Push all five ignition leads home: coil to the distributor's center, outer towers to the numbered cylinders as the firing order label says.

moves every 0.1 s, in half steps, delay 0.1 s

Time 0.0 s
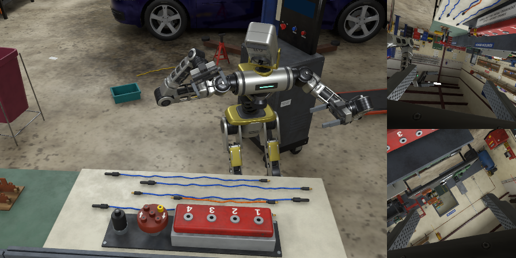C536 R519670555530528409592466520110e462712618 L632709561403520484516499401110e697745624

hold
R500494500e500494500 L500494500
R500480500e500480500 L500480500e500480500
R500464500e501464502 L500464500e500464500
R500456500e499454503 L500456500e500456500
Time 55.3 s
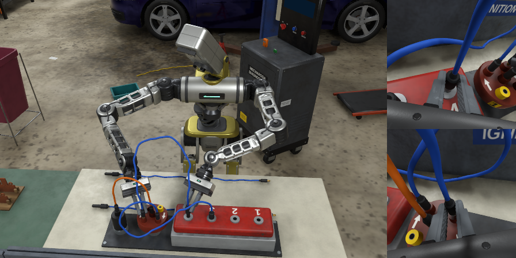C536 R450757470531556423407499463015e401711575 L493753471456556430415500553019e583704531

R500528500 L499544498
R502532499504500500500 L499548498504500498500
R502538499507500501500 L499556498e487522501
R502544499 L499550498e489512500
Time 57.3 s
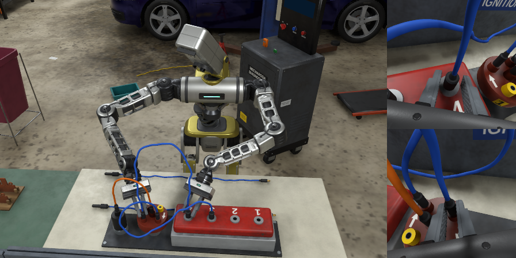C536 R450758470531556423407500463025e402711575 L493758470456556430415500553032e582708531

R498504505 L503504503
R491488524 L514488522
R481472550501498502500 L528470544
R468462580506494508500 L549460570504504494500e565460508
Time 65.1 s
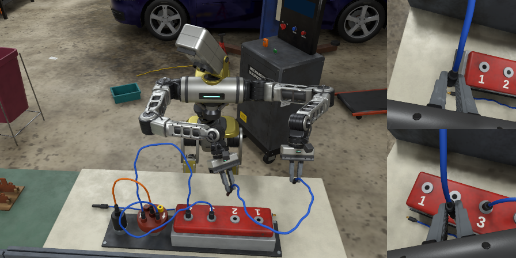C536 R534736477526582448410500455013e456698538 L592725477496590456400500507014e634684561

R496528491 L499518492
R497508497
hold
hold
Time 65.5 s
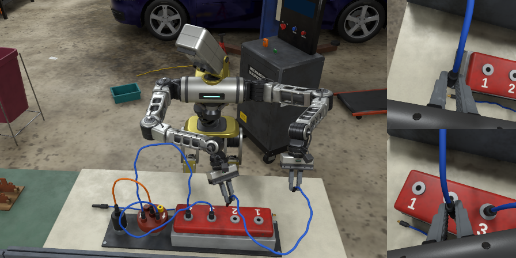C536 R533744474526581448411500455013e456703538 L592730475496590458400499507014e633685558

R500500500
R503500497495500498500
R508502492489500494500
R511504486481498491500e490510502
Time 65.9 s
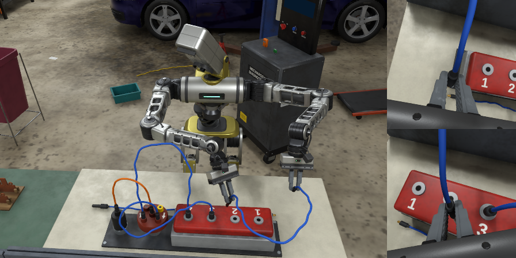C536 R533744474527580446411500455013e456703538 L592730475496590458400499507014e633685558

R515504480475498487500e488514503
R517502479471500484500
R517504479471500484500
R512506484477500488500
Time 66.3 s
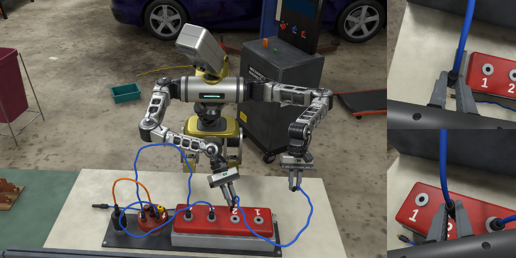C536 R536745470534567434411500455013e454707539 L591730475496590458400499507014e633685558

R509516490485500491500
R506518495491500495500
R501516497
R500512500
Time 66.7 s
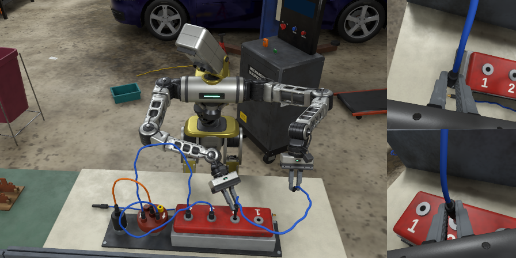C536 R539748467538555426411500455014e453713540 L591730475496590458400499507014e633685558

R500512500
R500516500
R500524500501500502500
R500528500
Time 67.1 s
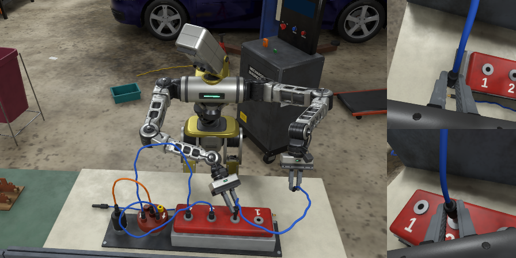C536 R539751467538555426411500455018e453715540 L592730475496590458400499507014e633685558

R500530500
R500542500503500501500e505512502
R499546498
R499554498505500502500
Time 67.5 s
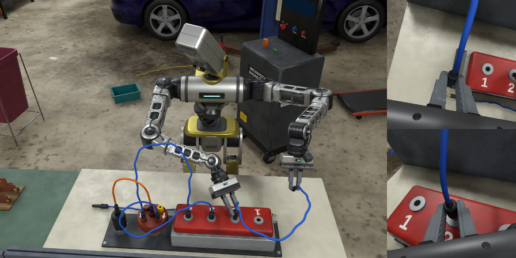C536 R539755467538555425411500455019e454717541 L591729475496590457400499507014e633685558

R501558497
R501542497
R499536498505500502500
hold
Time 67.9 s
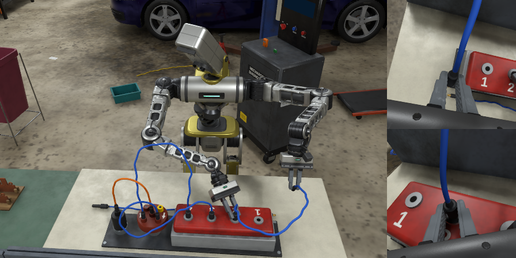C536 R539759467538555425411500455019e455719541 L591729475496590457400500507014e633685558

L500504496
hold
R501534497
R500524500503500503500
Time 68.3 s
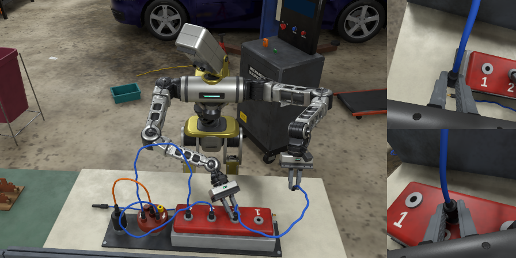C536 R539759467538554425411500455019e455719541 L591729475496590457400499507014e633685558

R500512500503500501500
R500502500
R500496500
hold
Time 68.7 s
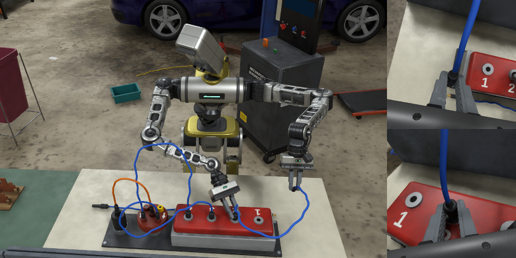C536 R539759467538555426411500454019e454719541 L591730475496590458400499507014e633685558

hold
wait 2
R500496500498500501513
R500498500
hold
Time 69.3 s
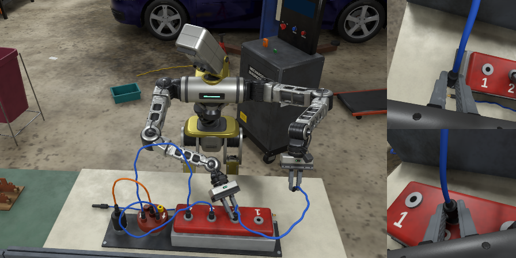C536 R539758467538555426411500454031e454719541 L591730475496590458400499507014e633685558

R498504505
R488488523
R473472543 L496500502
R446460557504498505500e430472509 L474498510
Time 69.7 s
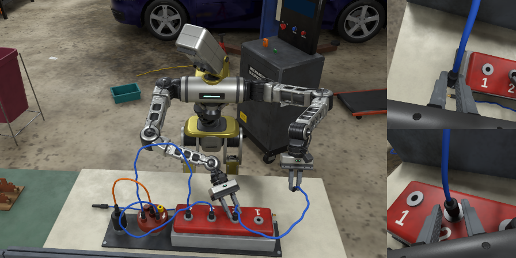C536 R538757469538555426411500454032e452719541 L591730475496590458400499507014e633685558

R421460564507496510503e411454516 L445494520
R397472554511492515500 L418492528
R384488540514488522504 L399492534502502499500e468476473
R378496530516486526500 L387494537502506499500e459474466
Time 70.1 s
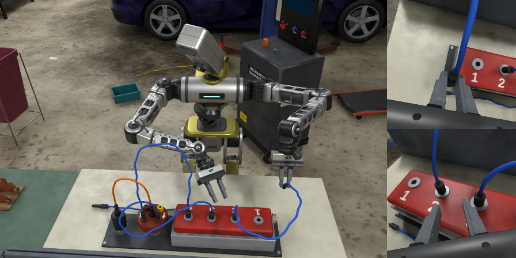C536 R522749482537561429413496452035e434711545 L581729479496590457400499507014e630684556

R375498529518486525500 L385496536500508500500e453478464
R372498528518486527500 L384498534498510501500e445482461
R372500528518486527503 L381500533500512500500e438484460
R372500528518486527500 L382504530500516500500e432484460
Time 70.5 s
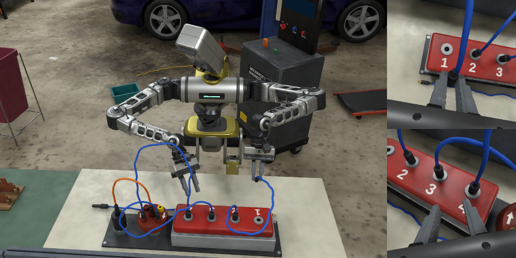C536 R495748489530575441420487442036e416700556 L555728487495590458401500513014e620678548

R372498526518484527500 L381506527498518501500
R372496526518484527500 L380508525496520502500
R370498527519486529504 L379510523499522503500
R372496526519486529500 L379512519499522503500e413500471
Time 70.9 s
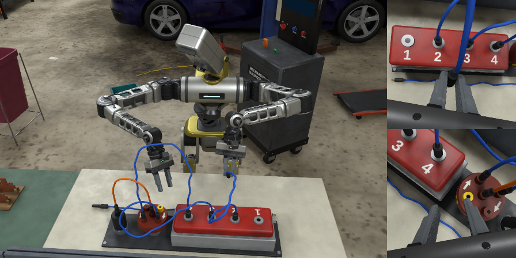C536 R467748495520587455431480431039e404695570 L529729493489590458403500526014e603676540

R372496526518486527500 L378512517496522502500e409500477
R371496529517486528500 L379514512495524502500e409508482
R372496528517486529503 L378516511495526504500e408516486
R373494526519486529500 L379518508495526504500
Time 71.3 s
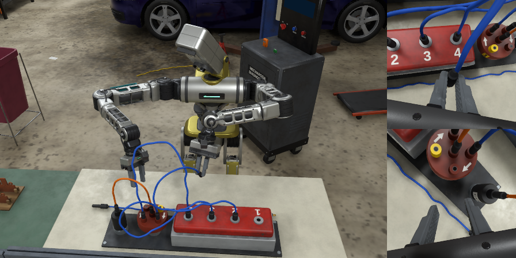C536 R439747502506595469443478421043e398694581 L502732497481589459409500542014e583677534

R372494526518486527500 L379520503495524502500
R370494527517486528500 L381526494490522507500
R371494525517486528504e493494523 L385534483485520511500e414538508
R373496524517484528500 L398544469481516515500e426540511
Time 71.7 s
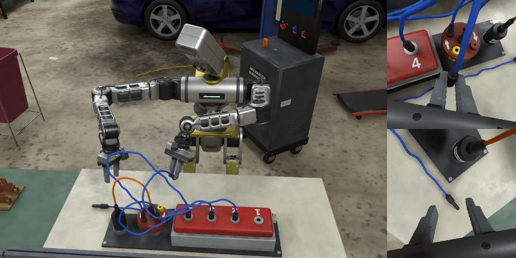C536 R410745508488598482457479412046e395694587 L475737498471587459418500558014e562683534

R373500526517484529500 L412546460479510516500
R383516521522482534500 L439540461481506515500
R397534515526480539500 L464530468485502511500
R426548506525478541500 L487516480492500506500
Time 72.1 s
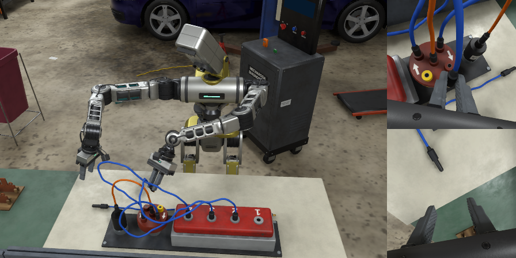C536 R383746514469595494472485405050e394694590 L456746492458577451424500565014e548693537

R453556499524478540500
R476550495517484529500 L501500497
R493536494511490519500
R498520496505494511500
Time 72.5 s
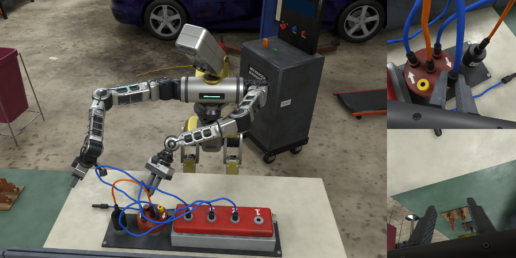C536 R371757515445583504489497401050e396696584 L454748489456574448424500565014e546695537

hold
hold
hold
L497504493492500506500
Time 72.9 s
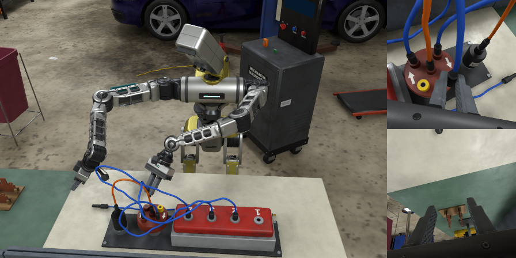C536 R371760515441580504492499400050e397697582 L454748489456574448424500565014e546695537

L494510485484500514500
L490514483478500519500
L487516480474500520500
L487520486481500515500
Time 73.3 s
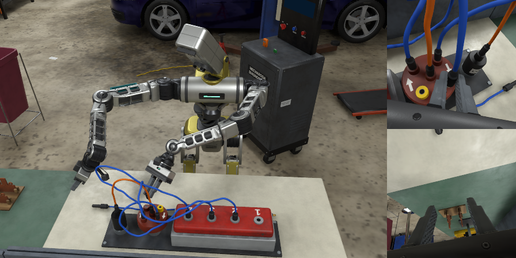C536 R371760515441580504492499400050e397697582 L452750486450564441423500564014e547698537

L494522492487500510500
L497514497
L499504498
L499498498498500501500
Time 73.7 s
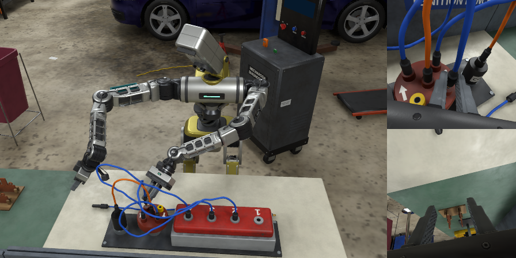C536 R371760515441580504492499400050e397697582 L451754484445553435424500564014e548704537

hold
hold
hold
L500508500502500499500
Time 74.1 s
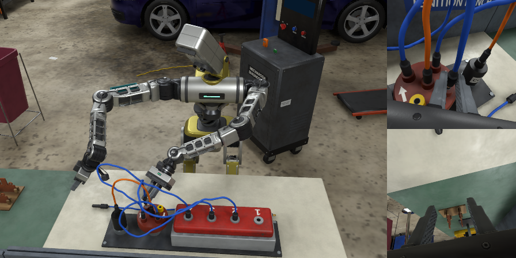C536 R371760515441580504492499400050e397697582 L450754484445552434424500564014e548704537

L500514500504502498500
L500516500e496500502
L500514500502500499500
L500516500
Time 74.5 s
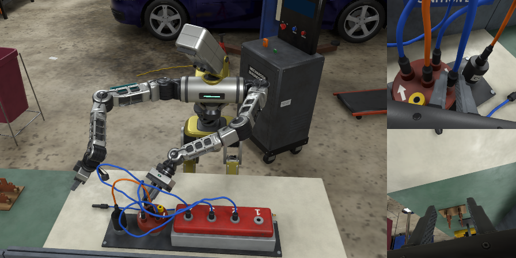C536 R371759515441580504492499400050e397697582 L450756484445553436424500565014e547704537

L500522500
L500526500503500497500
L500530500
L500536500
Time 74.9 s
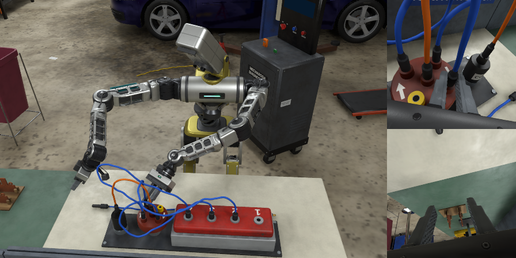C536 R371759515441580504492499400050e397697582 L450758484445553435424500565014e547706537

L500540500
hold
L502536499506500495500
hold
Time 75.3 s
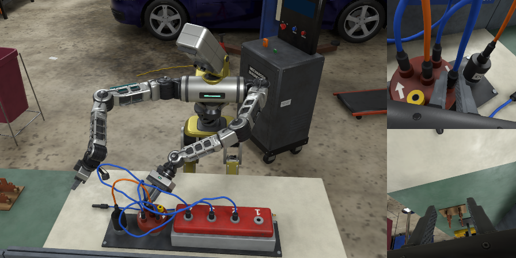C536 R371759515441580504492499400050e397697582 L450759484444552435424500565014e546707538

hold
L500524500505498496500
L500510500504498498500
L500502500
L500496500
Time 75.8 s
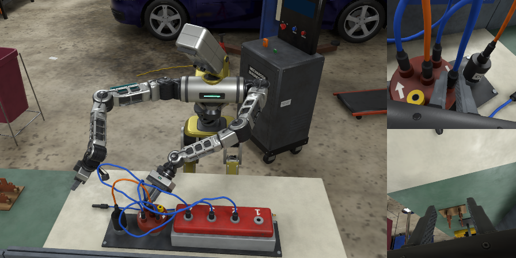C536 R371760515441580504492499400050e397697582 L450759484445552435424500565014e547707537

hold
L501494502
hold
hold
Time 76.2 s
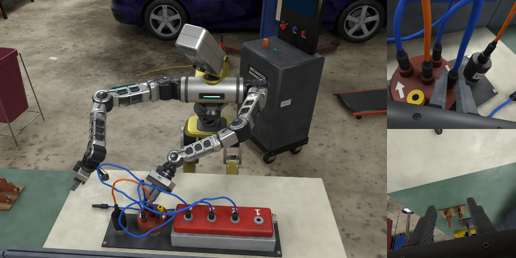C536 R371760515441580504492499400050e397697582 L450759484445553435424500564014e547707537

R505498502 L501496502498502501513
R512498501
R518498501 L503502501500500500500
R520498500 L503504501
